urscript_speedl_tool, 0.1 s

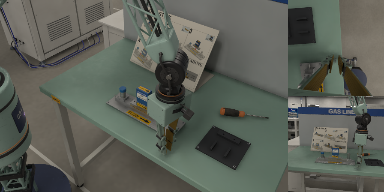R 80 763 644, 0 100 0, -76 0 -65, 20. Camera 1692, 0 63 77, 100 0 0

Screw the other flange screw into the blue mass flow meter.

speedl(in_tool([0.000, 0.000, 0.050, 0.00, 0.00, 0.00]), a=5)
rq_move(227)
